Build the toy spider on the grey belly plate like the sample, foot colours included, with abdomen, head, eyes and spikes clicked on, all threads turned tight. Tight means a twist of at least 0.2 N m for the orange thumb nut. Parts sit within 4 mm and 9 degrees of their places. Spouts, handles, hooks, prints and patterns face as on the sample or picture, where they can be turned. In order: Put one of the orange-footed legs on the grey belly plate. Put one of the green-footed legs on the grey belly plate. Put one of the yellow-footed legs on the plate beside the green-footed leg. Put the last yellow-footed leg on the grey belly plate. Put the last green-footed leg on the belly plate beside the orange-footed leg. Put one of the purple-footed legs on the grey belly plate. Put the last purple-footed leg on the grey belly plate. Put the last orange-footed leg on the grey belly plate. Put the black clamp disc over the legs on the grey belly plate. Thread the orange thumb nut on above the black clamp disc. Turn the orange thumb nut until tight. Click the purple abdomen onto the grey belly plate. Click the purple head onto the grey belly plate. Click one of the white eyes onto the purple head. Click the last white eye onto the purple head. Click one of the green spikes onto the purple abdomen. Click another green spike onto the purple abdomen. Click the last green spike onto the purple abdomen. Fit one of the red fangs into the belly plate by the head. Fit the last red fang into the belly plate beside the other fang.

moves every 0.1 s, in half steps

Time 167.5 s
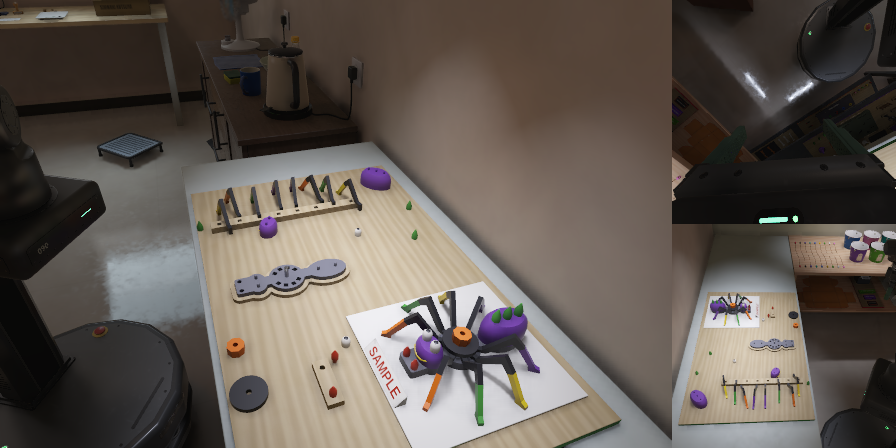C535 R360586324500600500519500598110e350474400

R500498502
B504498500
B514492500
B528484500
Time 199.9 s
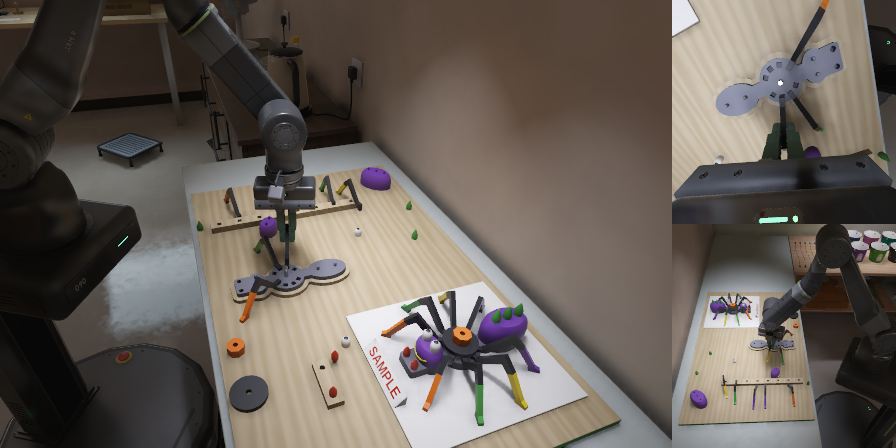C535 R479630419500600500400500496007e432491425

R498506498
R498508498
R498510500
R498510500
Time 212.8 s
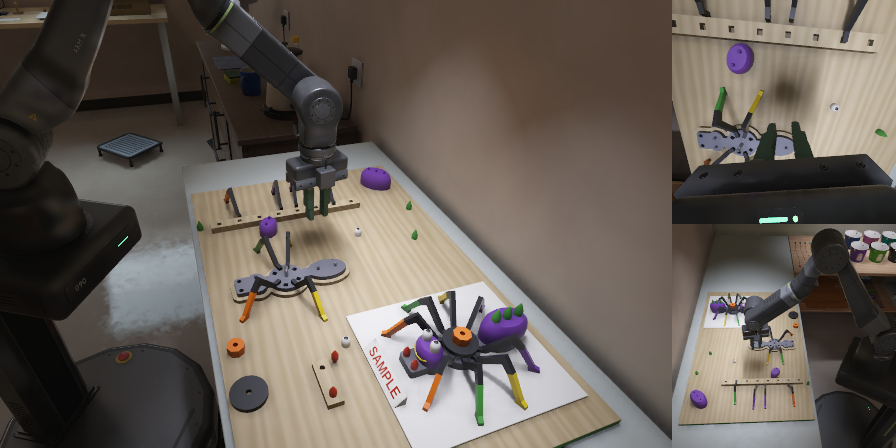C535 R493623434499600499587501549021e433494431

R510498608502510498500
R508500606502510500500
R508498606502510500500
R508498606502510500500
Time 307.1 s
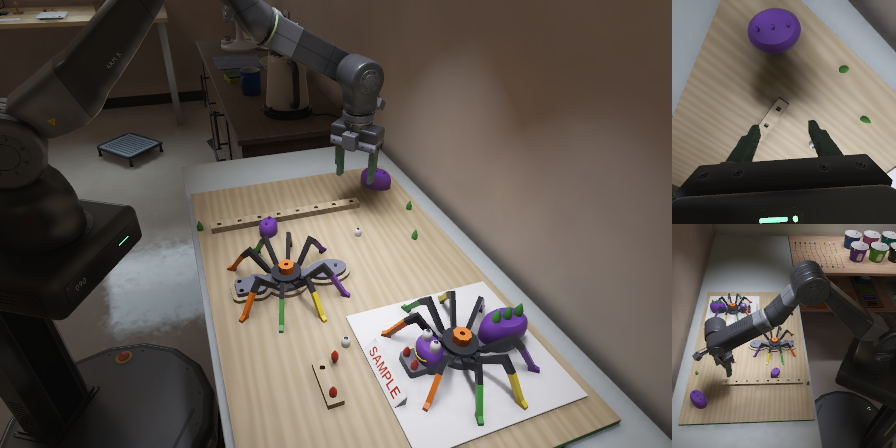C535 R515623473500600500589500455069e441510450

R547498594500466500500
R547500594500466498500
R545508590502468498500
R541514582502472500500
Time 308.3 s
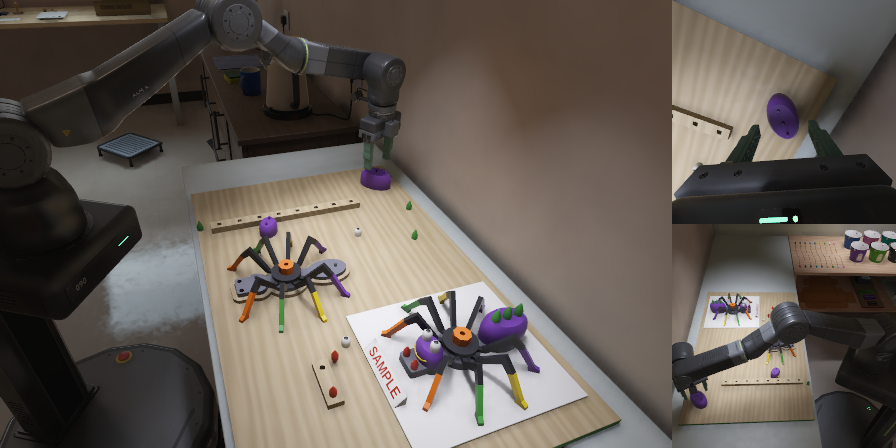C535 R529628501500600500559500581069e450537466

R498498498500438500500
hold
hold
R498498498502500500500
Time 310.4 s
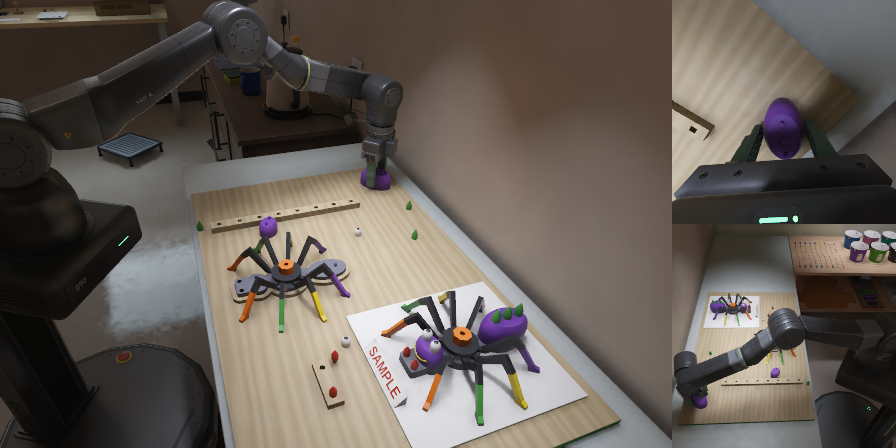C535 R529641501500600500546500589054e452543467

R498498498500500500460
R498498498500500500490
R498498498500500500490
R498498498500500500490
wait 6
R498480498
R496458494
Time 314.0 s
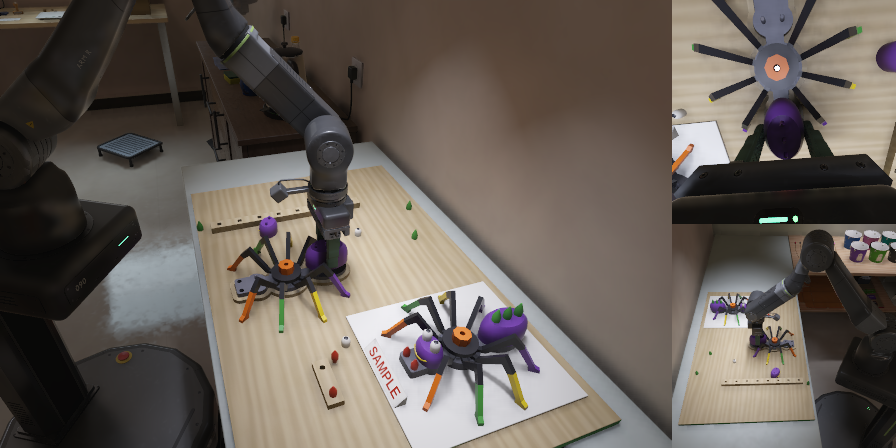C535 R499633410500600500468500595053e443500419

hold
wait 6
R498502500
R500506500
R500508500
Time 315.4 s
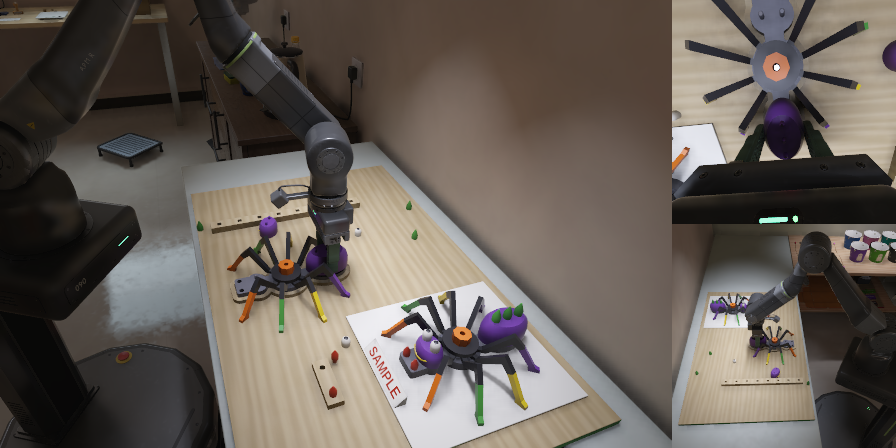C535 R499636410500600500468500595053e445502419

R498500500
hold
hold
R498504500
R500510500
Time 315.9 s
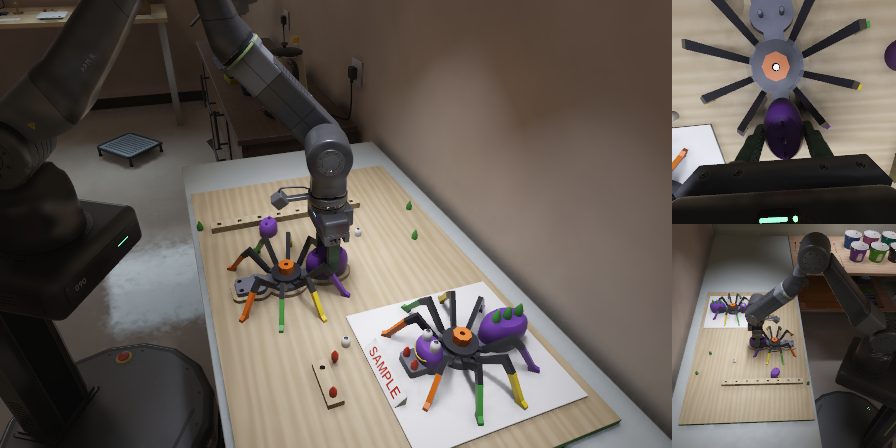C535 R499637410500600500468500595053e445503420

R500512500
R498518500
R498524498
R498530498
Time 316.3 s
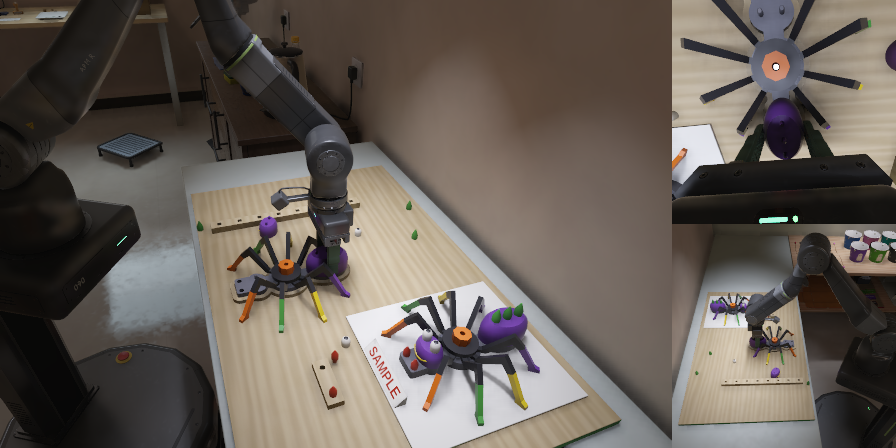C535 R499637410501600500467500595053e446503420

hold
hold
hold
R498522500
R498514500
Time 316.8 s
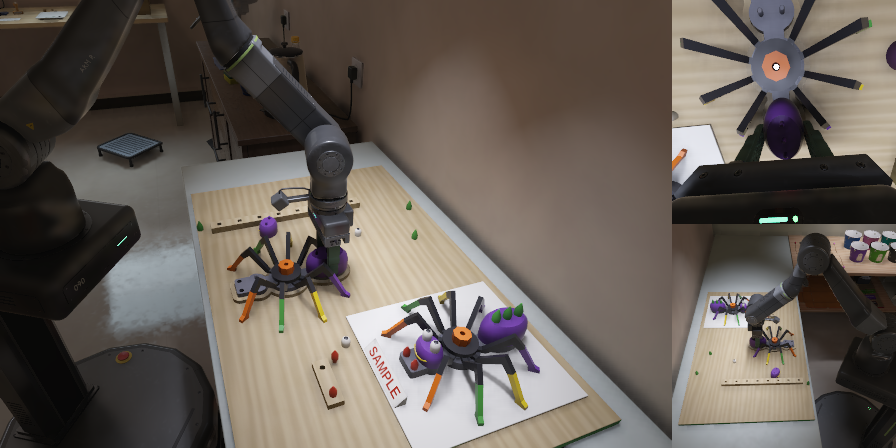C535 R499637410501600500468500595053e446503420

R498506500
R498500500500500500510
R498500500500500500509
hold
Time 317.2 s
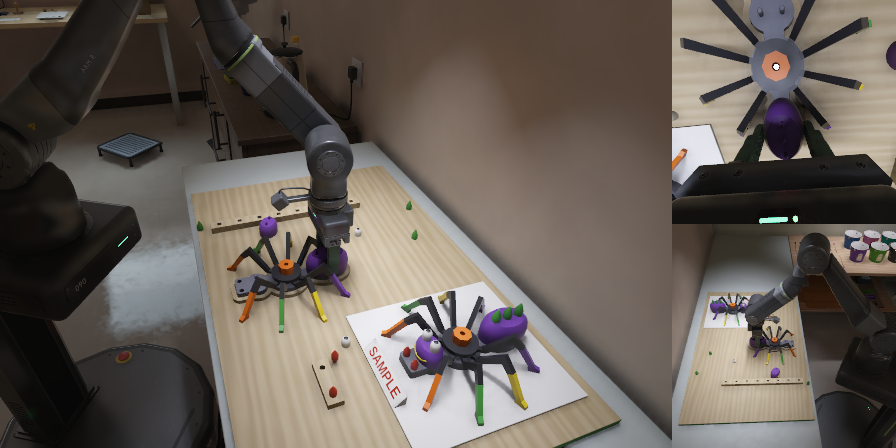C535 R499637410501600500467500595063e445503420

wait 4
R498498498
hold
hold
hold
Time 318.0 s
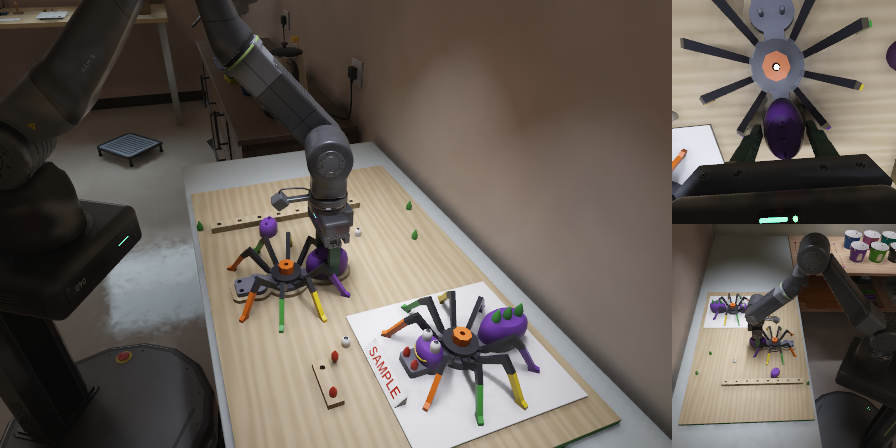C535 R499637410500600500468500595062e445503420

R498482500
R498462500
R498444500
R496440500500498500500
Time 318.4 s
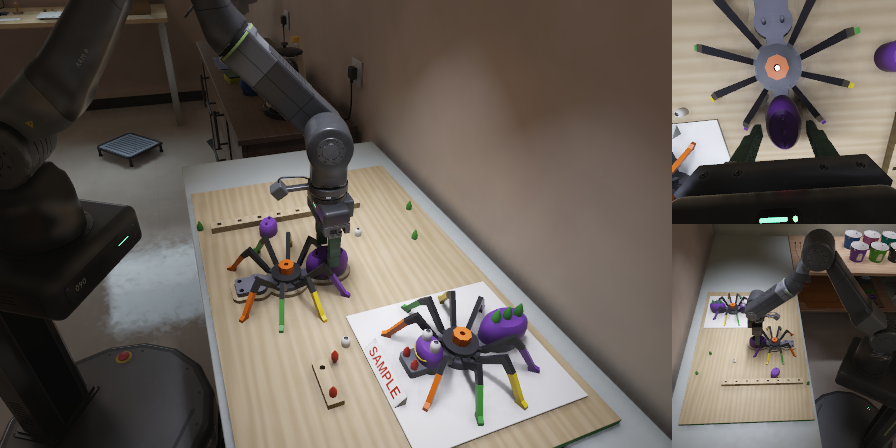C535 R499630410501600500468500595062e441499419

R489458511500490500500
R477482521500480500500
R466496532500472500500
R458498538500466500490
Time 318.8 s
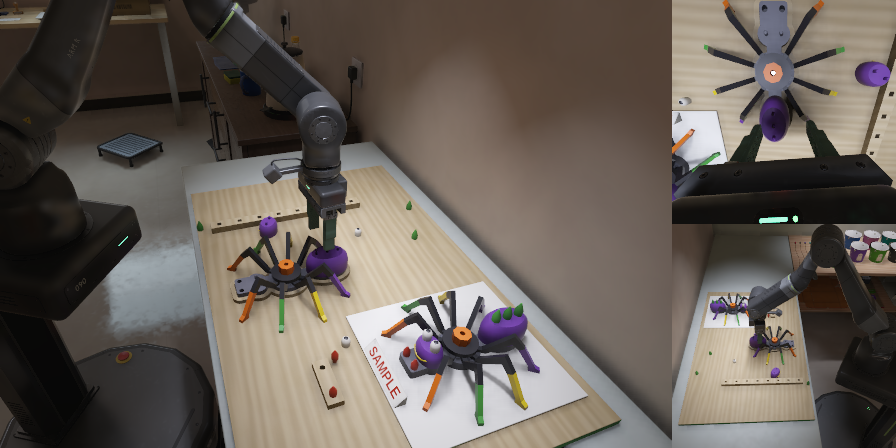C535 R494624415501600500455500589062e435494421

R456498542500462500500
R456498542500460500500
R456500542500462500500
R456500542500462500500
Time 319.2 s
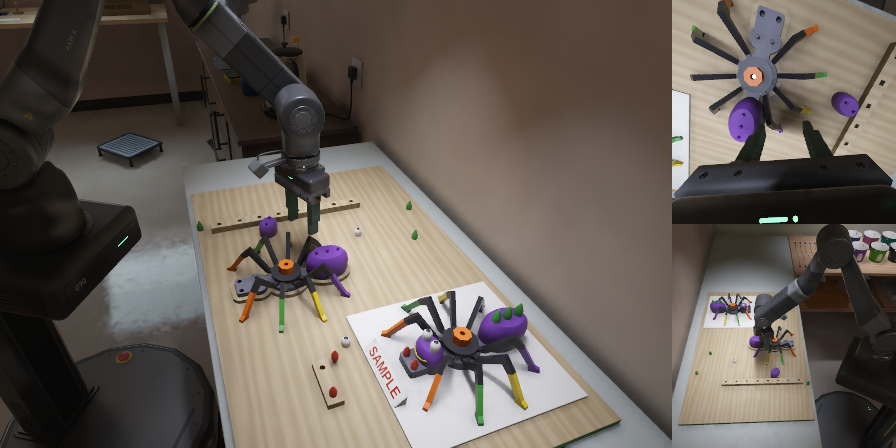C535 R485624424501600500431500572052e430490427

R456500542500462500500
R456498542500462500500
R456498542500462500500
R456500542500464502500
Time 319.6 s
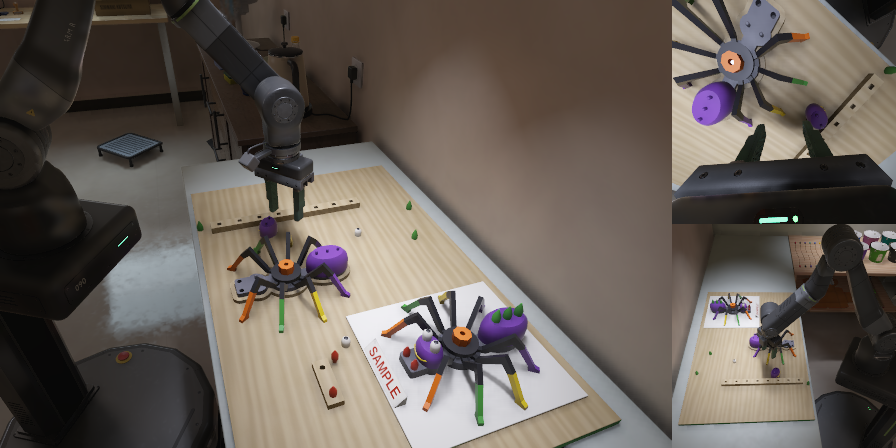C535 R476624434501600500412501548052e425488432

R456512540500464502500
R456524540500464500500
R464530534500468500500
R473530524502476500500
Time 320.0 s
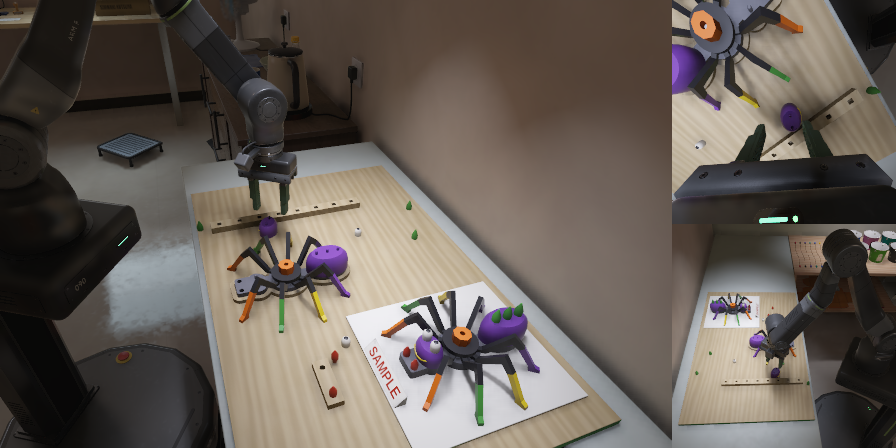C535 R467629443500600499403500523052e423489439

R485518511502488500500
R494504502
hold
hold
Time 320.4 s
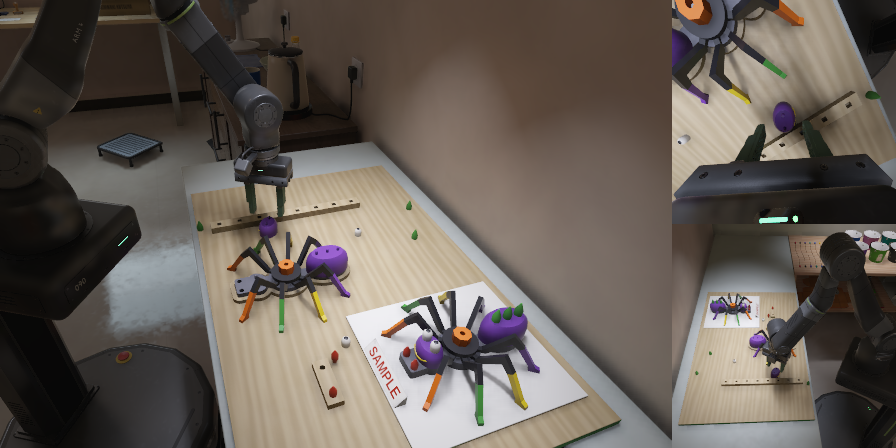C535 R465631445500600500402500518052e424490441

R496516500500500500500
R494532500500498500500
R496538500
R498534498
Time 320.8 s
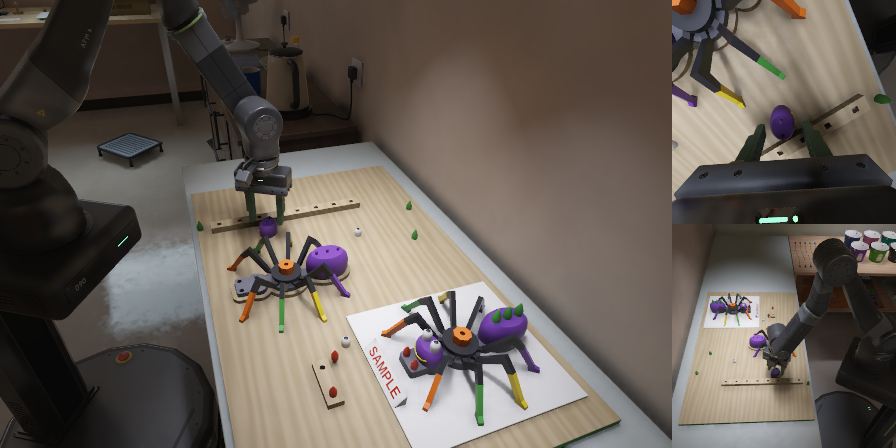C535 R464637445500600500401500517052e427494443

R498518498
R498504498
hold
R500498498500500500460
R500498498500500500460
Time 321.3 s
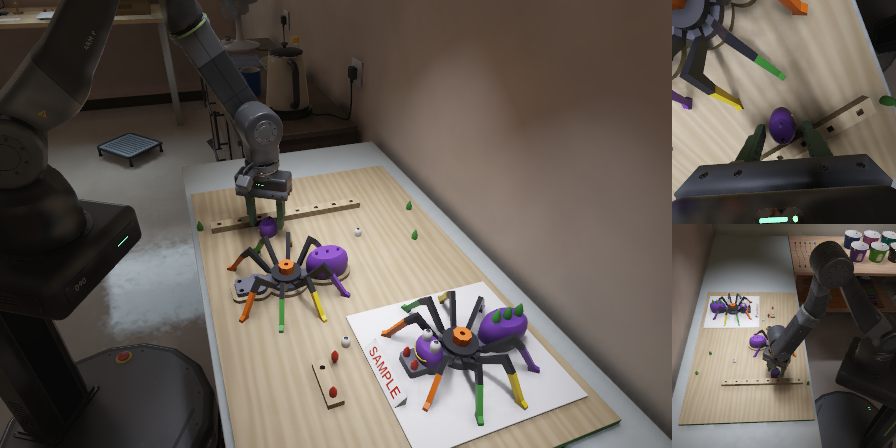C535 R465640445500600500401500517052e429495444

R498498500500500500460
hold
hold
R498500498500500500462
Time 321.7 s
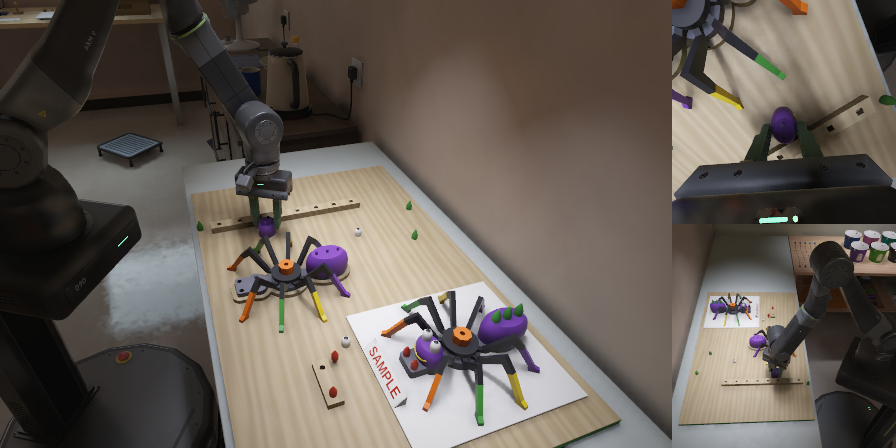C535 R465640445500600500401500517036e429495444

hold
hold
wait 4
R498482498
R498460496
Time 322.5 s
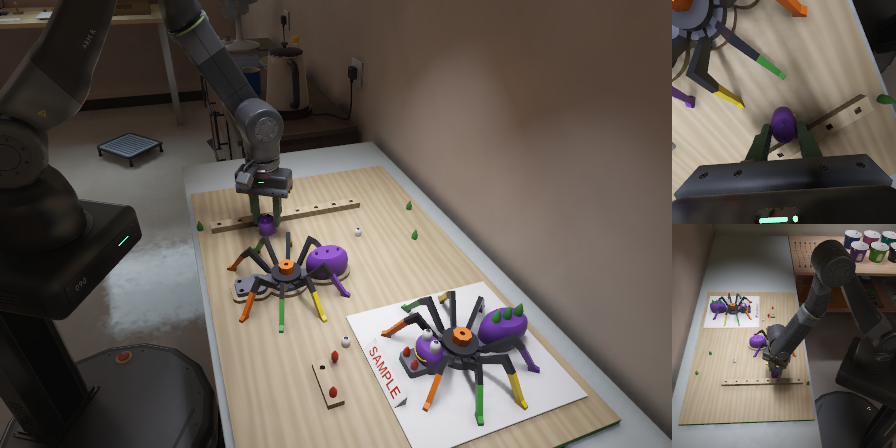C535 R465637445500600500401500517036e428494444

R498432492500498500500
R499414484500494500500
R500428460500488500500
R500454434500480500500
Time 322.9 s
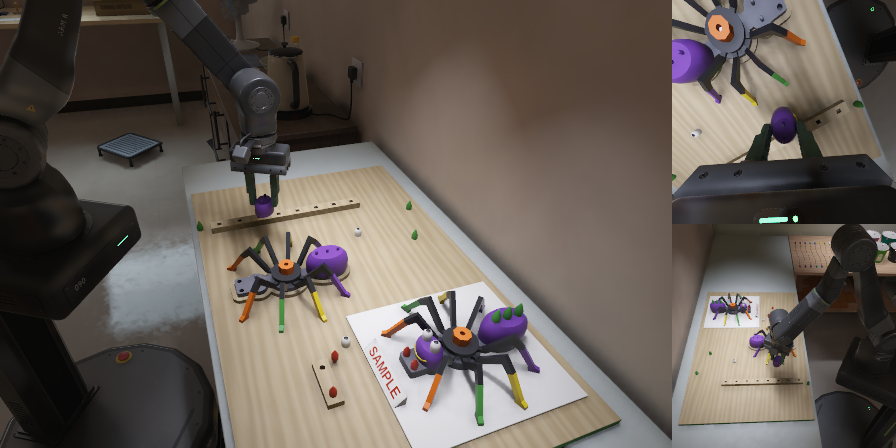C535 R465622439500600500401500510036e418485435

R501478410500472500500
R500492394500468500500
R502500390500466500500
R502500392498466500500
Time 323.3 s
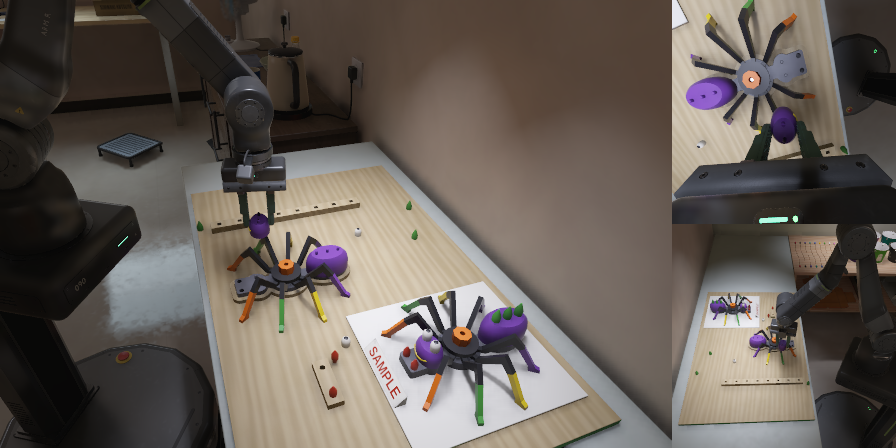C535 R465620416500600501401500485036e418482423

R500500400498468498500
R499500412498472498500
R501502440498480500500
R500510468498490500500
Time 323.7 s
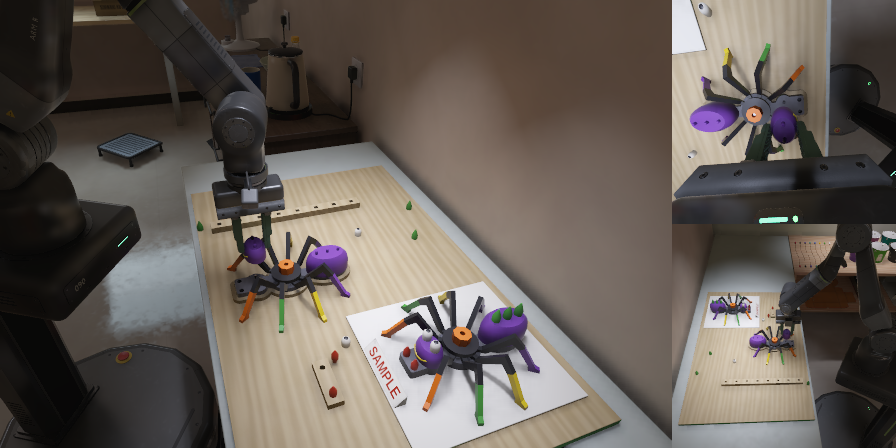C535 R466621400500600500405500468036e420482413

R499532486498496500500
R498550496
R498548500
R498536502
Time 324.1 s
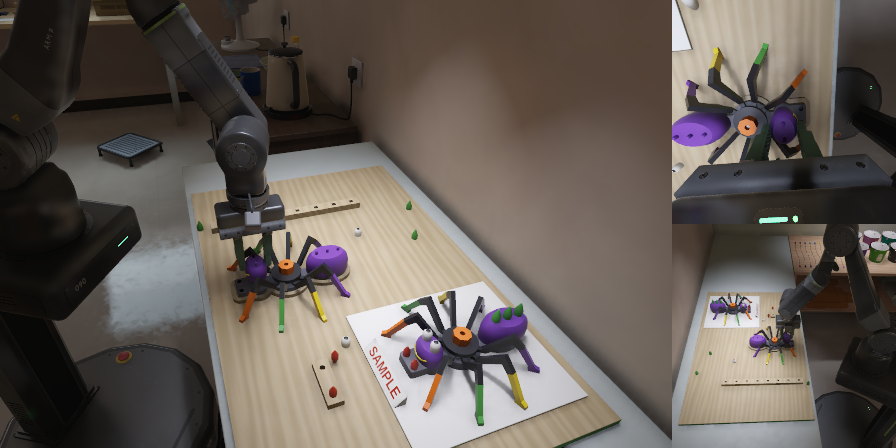C535 R466630399500600499406499467036e428487413

R498518500
hold
R498498500
hold
hold
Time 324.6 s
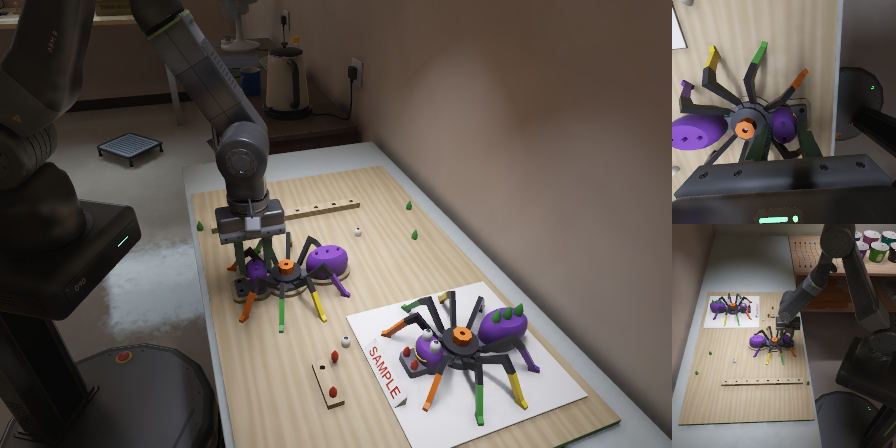C535 R466632399500600499406500467036e430489413

hold
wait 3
R498502500
R498506500
R498508500
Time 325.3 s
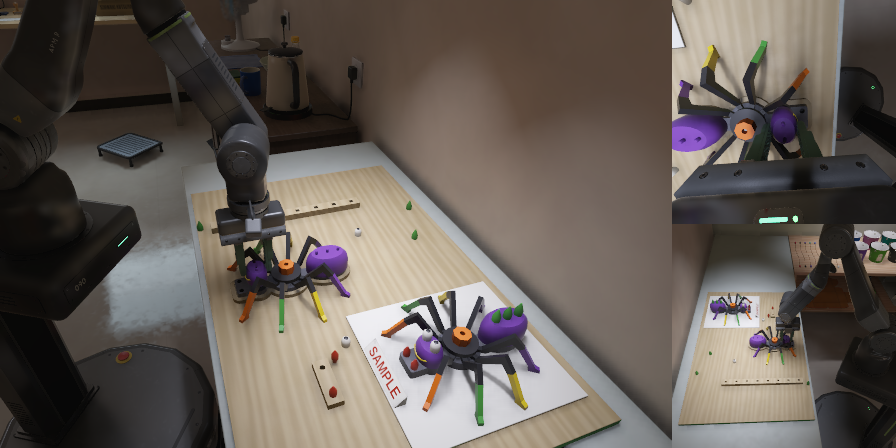C535 R466633399500600499406500467036e431489413

R498508500
R498508500
R498508500
hold
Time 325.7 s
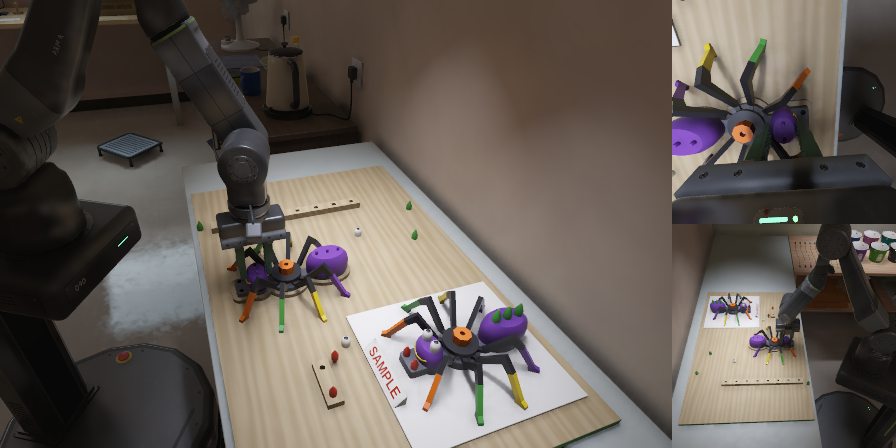C535 R466635399500600499406500467036e433491413

hold
hold
R498504500
R498510500
R500514500
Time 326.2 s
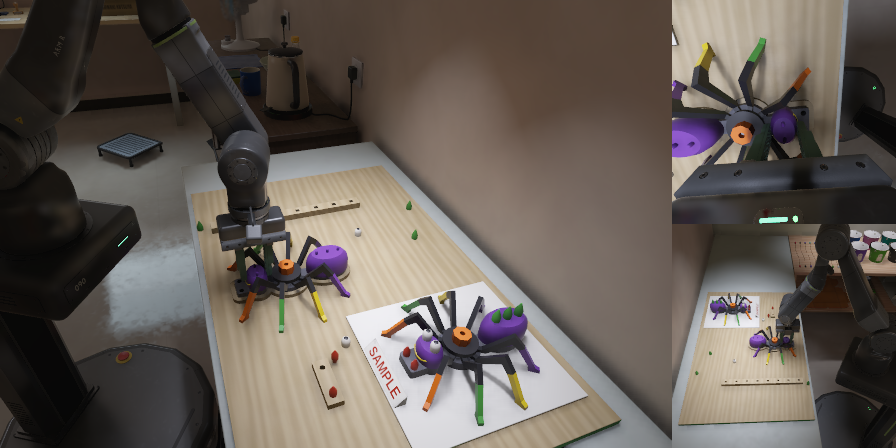C535 R466636399500600499406500467036e433491414

R500518500
R500524500
R500528500
R500530498
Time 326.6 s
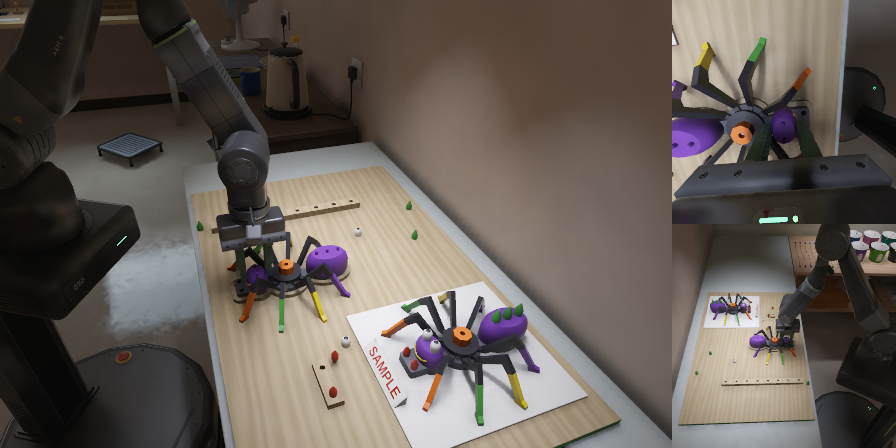C535 R466636399500600499406500467036e434492414

hold
hold
R498522500
R498516500
R498508500
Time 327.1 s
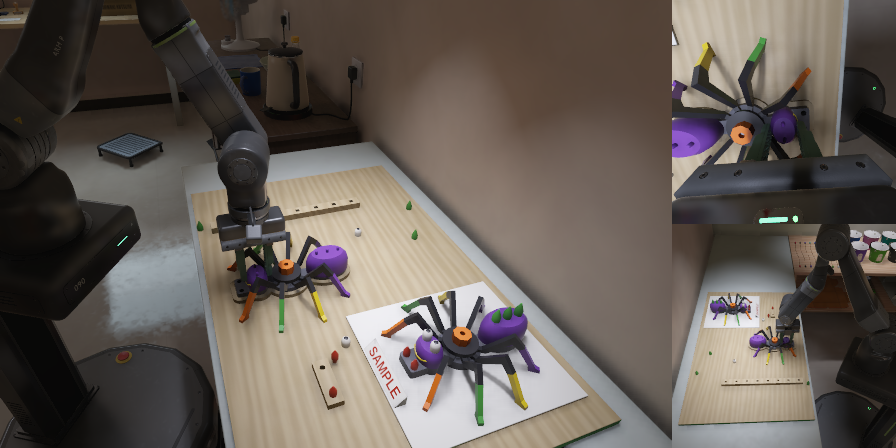C535 R466636399500600499406500467036e434492414

R498502498502500500510
R500500498
hold
R498500500
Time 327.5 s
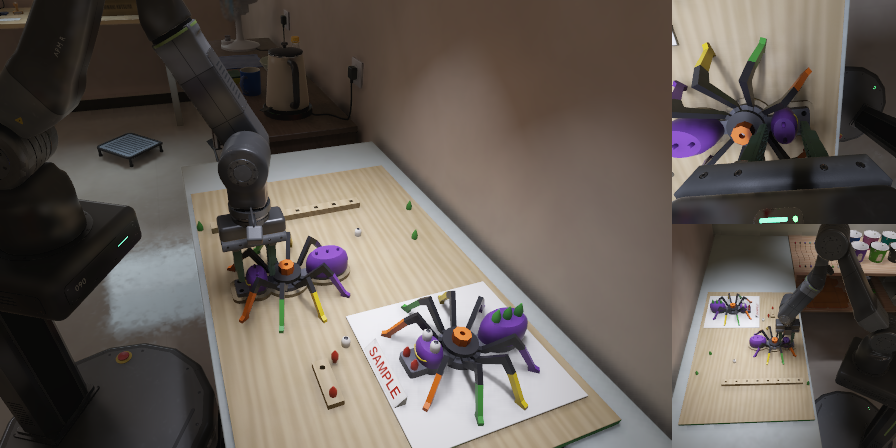C535 R466636399500600500406500467046e434492413

hold
hold
hold
R498482500
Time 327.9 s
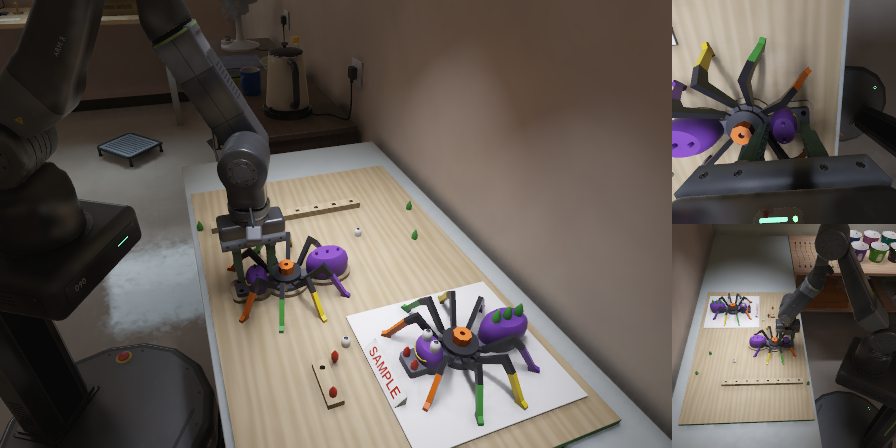C535 R466635399500600500406500467046e434491413

R500462502
R511448511
R525446523
R546464541
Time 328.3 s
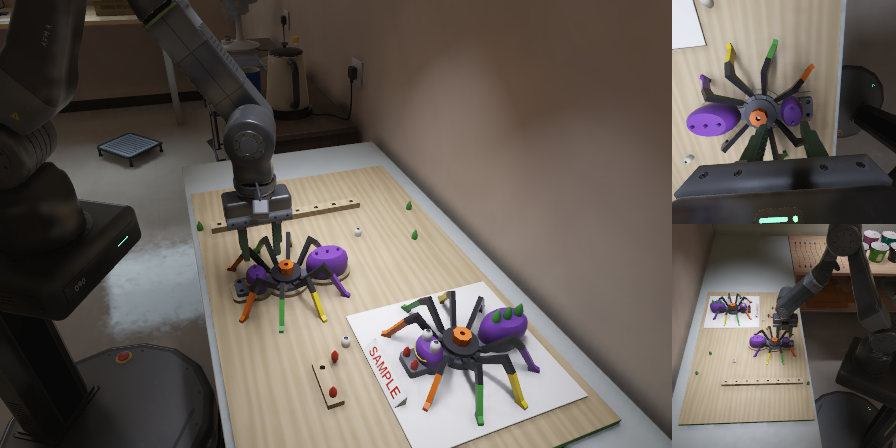C535 R470625402500600500406500467046e426486414

R565486558500500500483
R576498568
R578500572
R578500574
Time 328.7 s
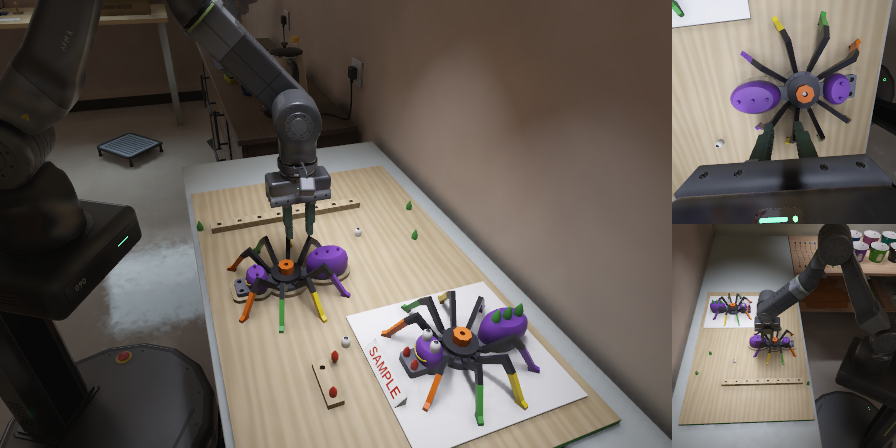C535 R487624418500600500406500467029e431490422

R578500572
R580500572
R580500572
R576502568
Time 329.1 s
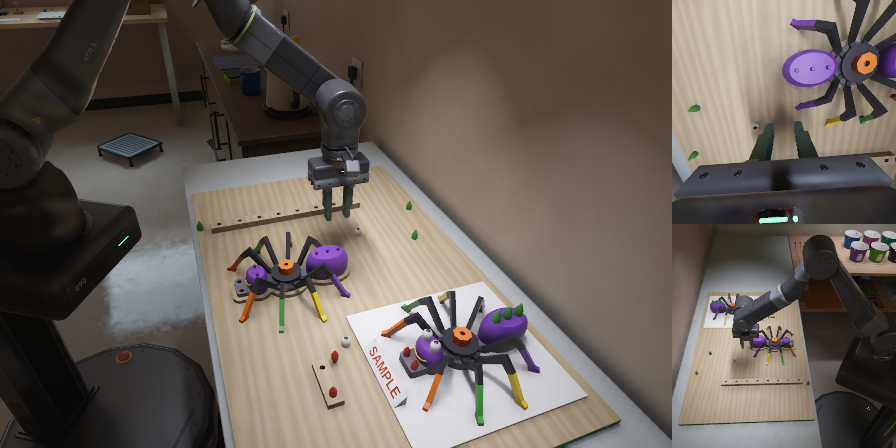C535 R505624434500600500406500467029e439499431

R568508562
R551530545
R532548530
R515548513
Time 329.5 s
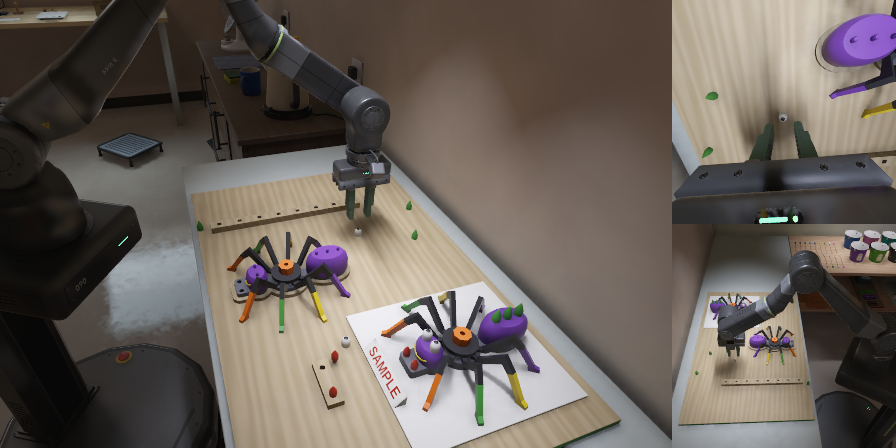C535 R515632444500600500406499467029e447509437

R504534502
R498516498
hold
R498500498
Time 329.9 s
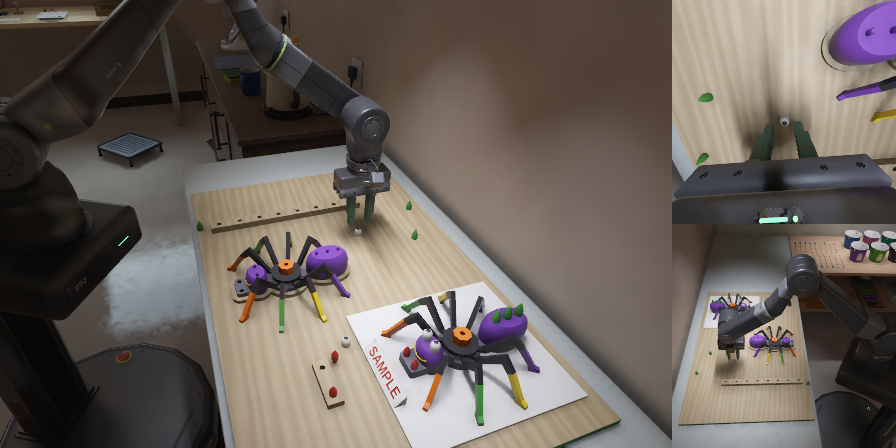C535 R516636444500600500406500467029e449513438

hold
R498498498
hold
R498496498
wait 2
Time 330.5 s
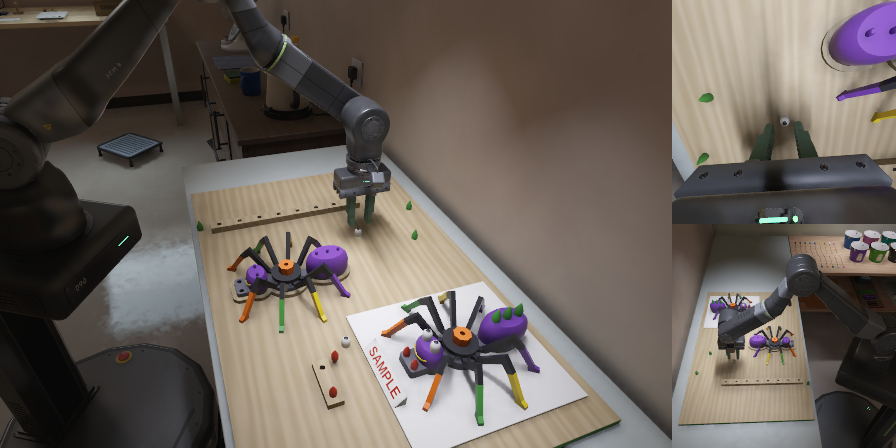C535 R516636443500600500406500467029e449512438

hold
R496512498
R496526498
R498532498
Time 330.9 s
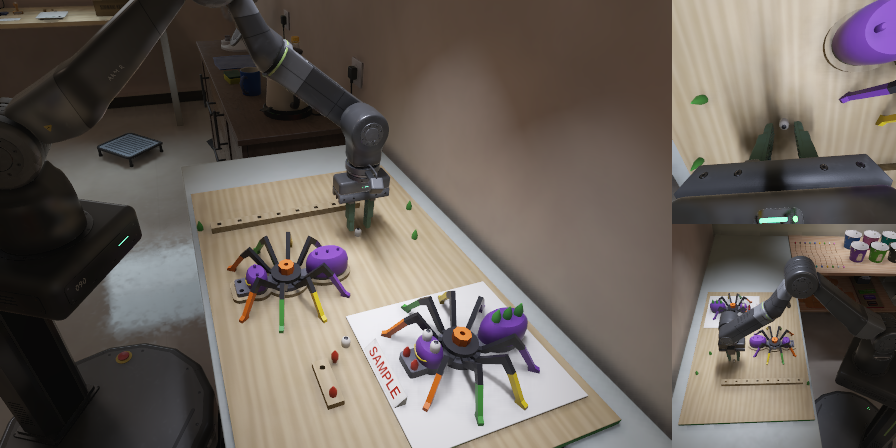C535 R515640443500600500406500467029e450514438

R498530498
R498518498
hold
hold
R498498498500502500471
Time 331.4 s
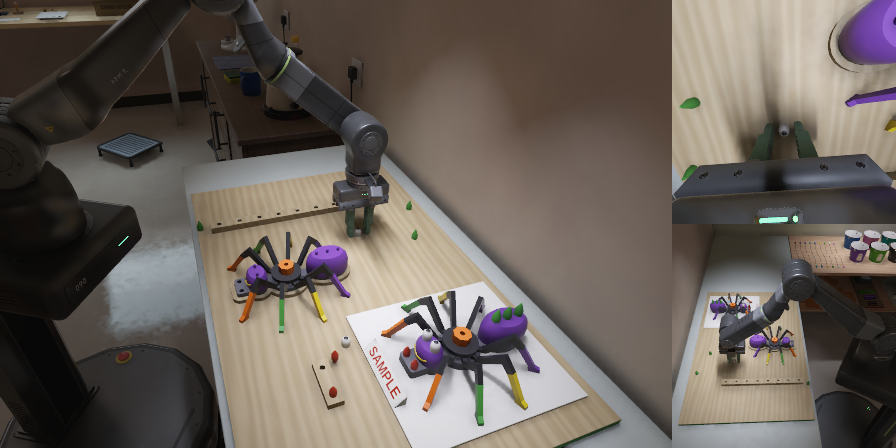C535 R515643443500600500406500467029e452517439

hold
hold
hold
hold
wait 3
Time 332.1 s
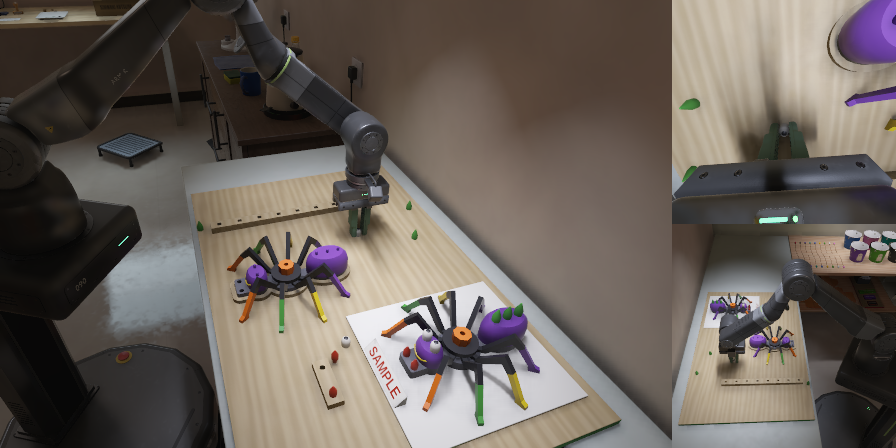C535 R516643443500600500405500468014e452517439

R496480498
R494460496
R483432483
R466414468
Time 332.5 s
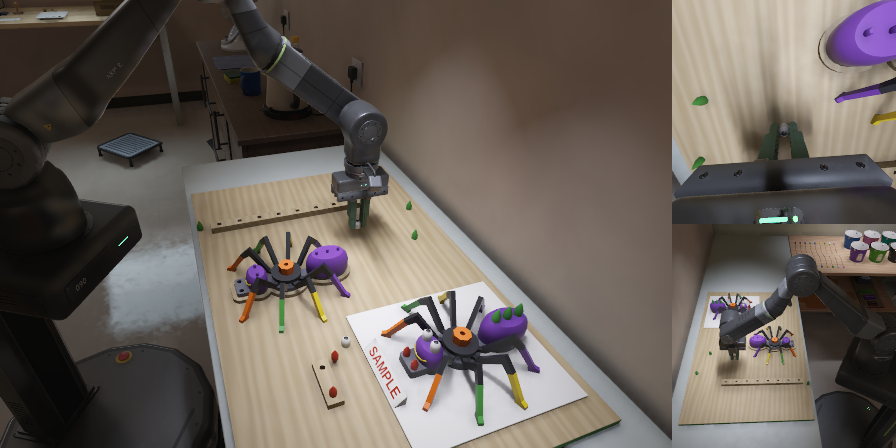C535 R514635442500600500405500467014e448511437

R445424447
R430452432500498500500
R424478426
R422492424
